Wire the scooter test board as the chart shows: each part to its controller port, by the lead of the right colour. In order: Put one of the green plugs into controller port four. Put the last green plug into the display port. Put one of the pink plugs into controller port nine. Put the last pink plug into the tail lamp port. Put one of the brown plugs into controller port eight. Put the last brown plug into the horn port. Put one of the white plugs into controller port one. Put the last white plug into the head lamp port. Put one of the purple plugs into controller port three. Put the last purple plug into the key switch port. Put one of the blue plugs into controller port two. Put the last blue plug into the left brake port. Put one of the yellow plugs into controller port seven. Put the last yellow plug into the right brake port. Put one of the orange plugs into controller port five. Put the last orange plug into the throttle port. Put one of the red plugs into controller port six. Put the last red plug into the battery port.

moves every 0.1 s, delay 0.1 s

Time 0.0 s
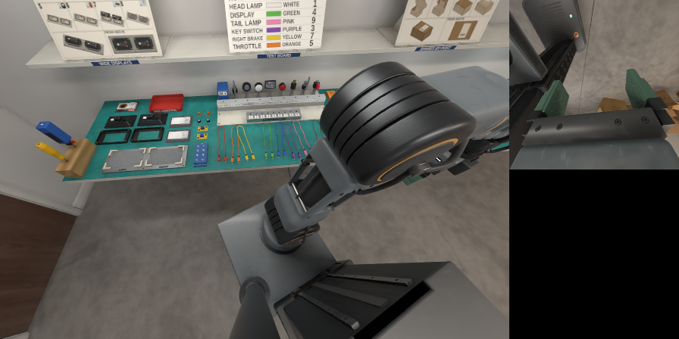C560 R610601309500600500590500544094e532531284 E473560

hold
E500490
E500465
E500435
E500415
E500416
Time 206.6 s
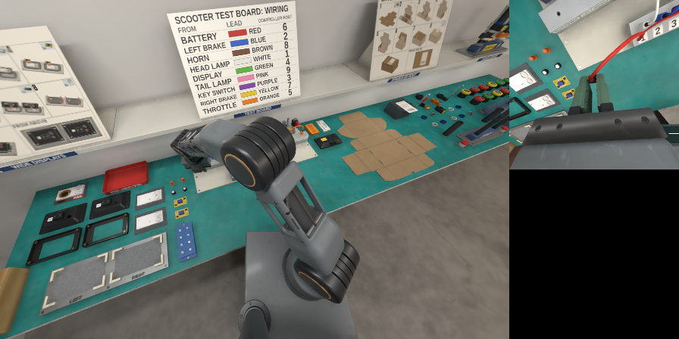C555 R443645359497596526599499512012e499553299 E500555

R474512536518488504500
R479517530514491504500
R485522525510494504500
R490525520506496503500
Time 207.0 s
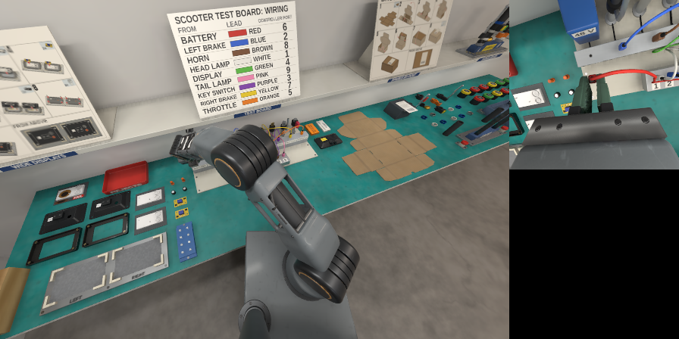C555 R432650374486587548596499528012e493561303 E500555

R494526516504497501500
R497523513503498501500
R499517509
R499510505
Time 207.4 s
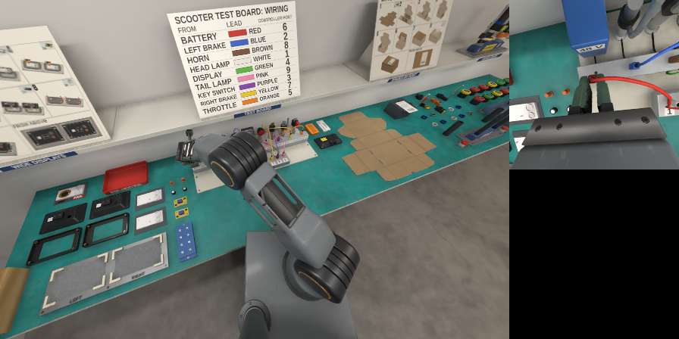C555 R428659381482582554594500533012e489570308 E500555

R500505502
hold
hold
hold
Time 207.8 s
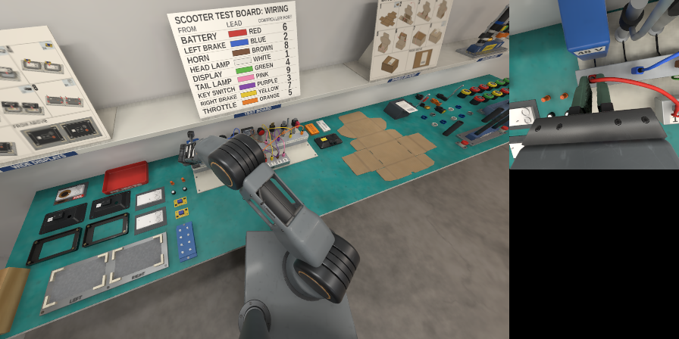C555 R428662382481582554594500533012e489572309 E500555

hold
R500504501501499500500
R500508501
R500511501
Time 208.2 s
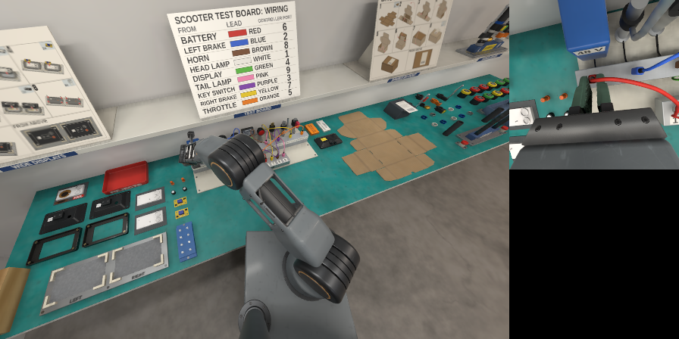C555 R428663382481582554594500534012e489572309 E500555

R500510500
R500511500
R500512500
R500515500
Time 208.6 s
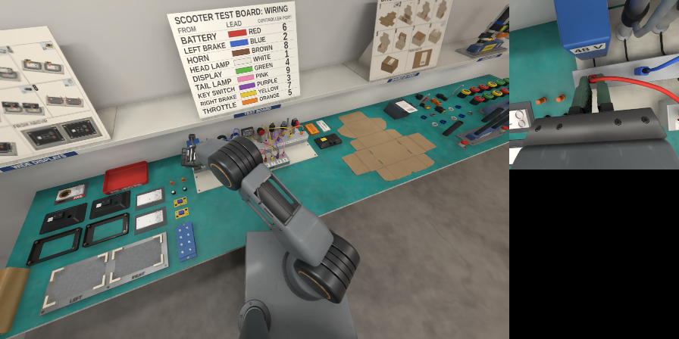C555 R428667383481581555594500534012e487575311 E500555

R500517501
R500516501
R501511500
R501506500
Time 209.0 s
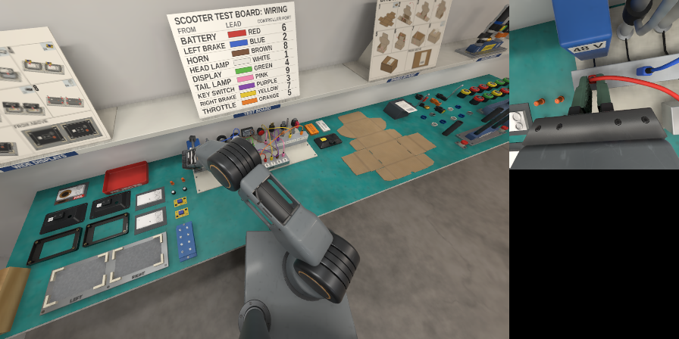C555 R427668383480580556594500534012e486576311 E500555

R501501500
R501500500
hold
hold
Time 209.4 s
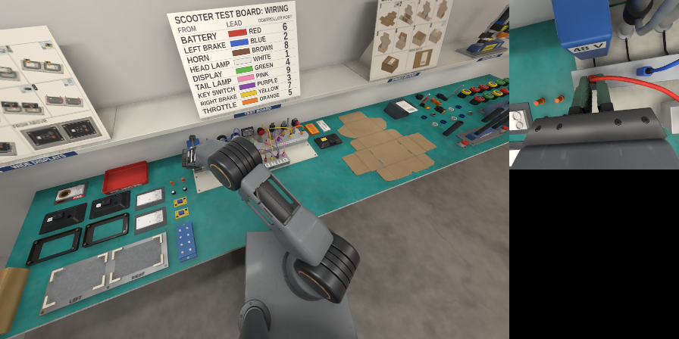C555 R428668383480581555594500534012e487575311 E500555

R501500500499500500510
hold
R501500500500500499500
hold
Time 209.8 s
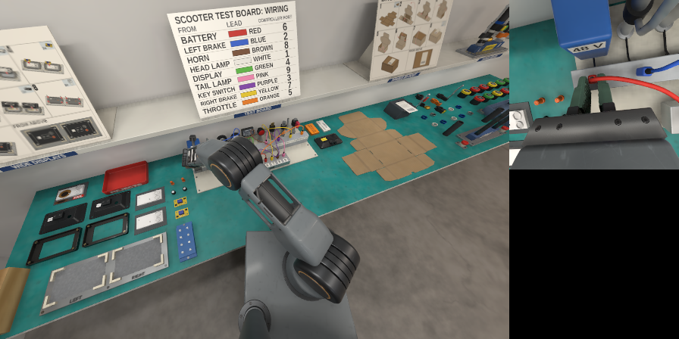C555 R428668383480582554594500534020e488575311 E500555

hold
hold
R500498499
R500494497
R502488494500500500503
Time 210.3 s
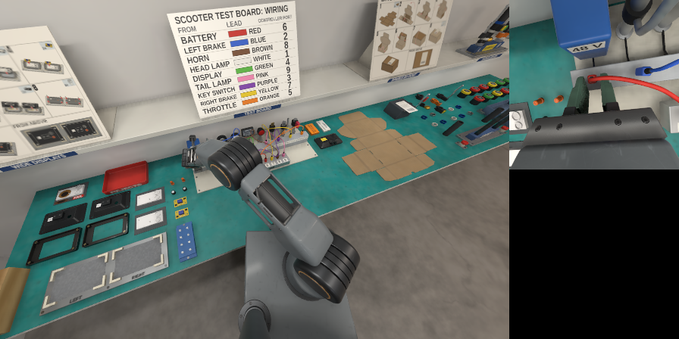C555 R428668382481582554594499534022e487575311 E500555

R505481491
R511475485499500500500
R519472479
R530471474498500500540
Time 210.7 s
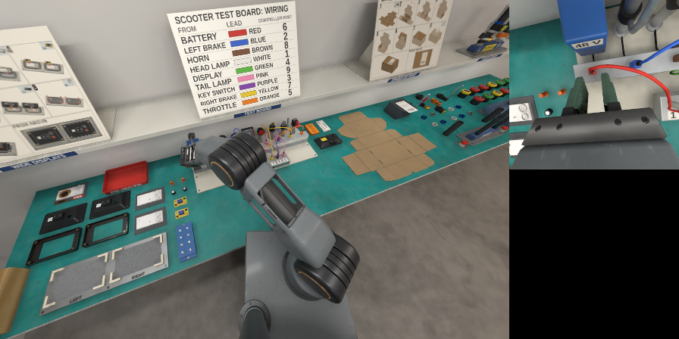C555 R430661378481582554594499534025e490568307 E500555

R542473471498500499540
R553476473497500499540
R560480478497500499538
R565483484497500499500
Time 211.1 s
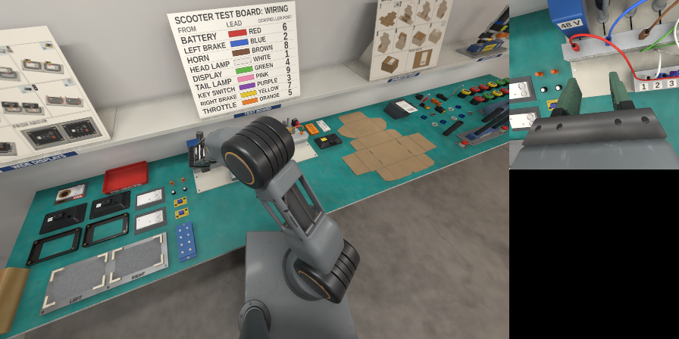C555 R446649367481583552594500534051e502551299 E500555

R568486488497500498500
R570487491
R572488493498501498500
R569488493497501498500
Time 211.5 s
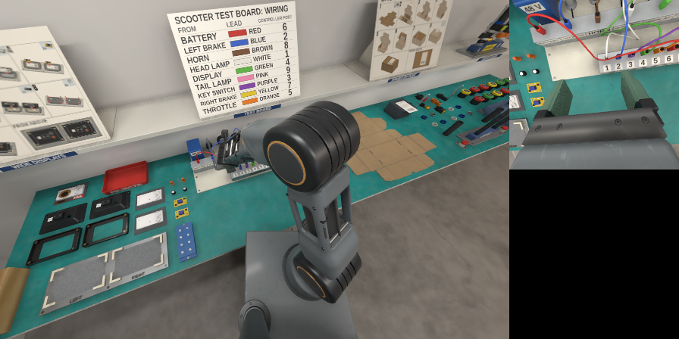C555 R473643361482585549594500535080e519540290 E500555

R564489494497500499500
R559489495498500499500
R557489495498500499500
R551490495498500499500
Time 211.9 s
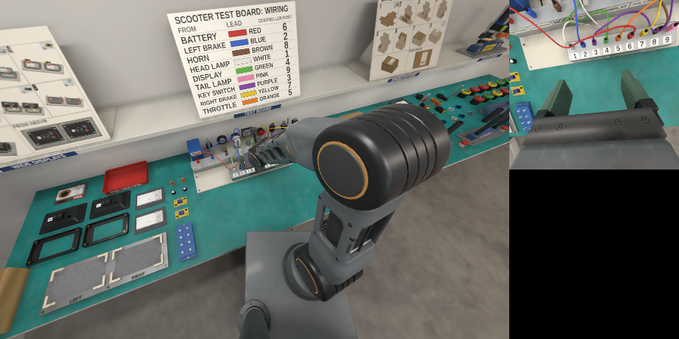C555 R500638359483587546594500534080e532534281 E500555

R538493497
R524496499499500499500
R512499500
hold
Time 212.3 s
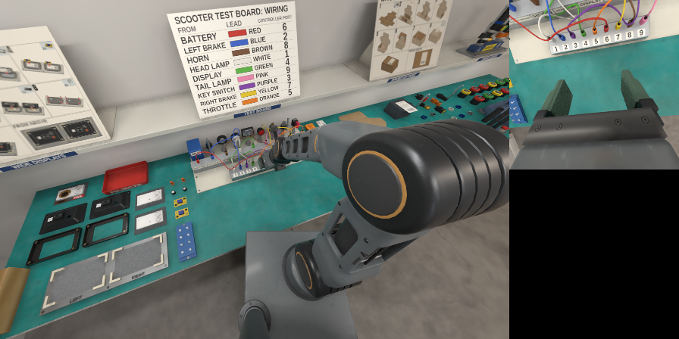C555 R515635357483588545594500535080e537533275 E500555

hold
R501500500
hold
hold
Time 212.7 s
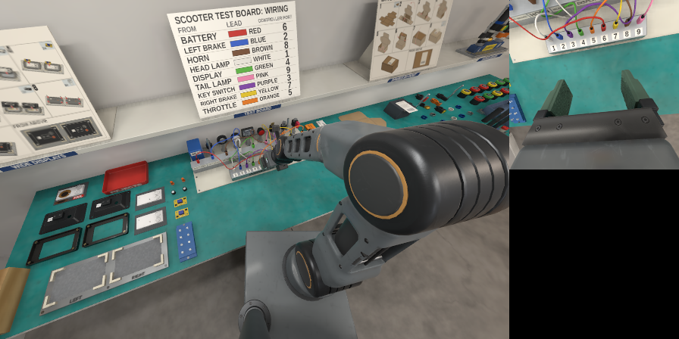C555 R517635357484588544594500534080e538533274 E500555

hold
hold
hold
hold
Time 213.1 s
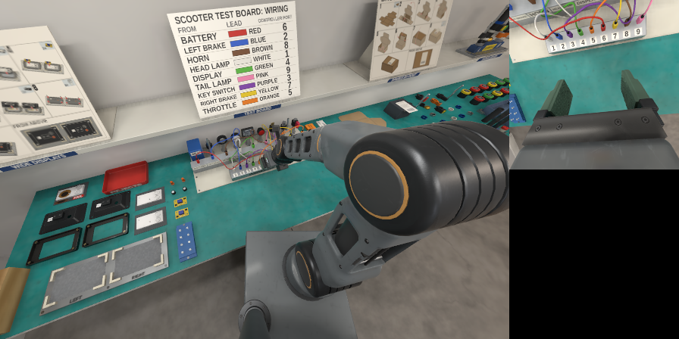C555 R517635357484588544594500534080e538533274 E500555

hold
hold
hold
hold
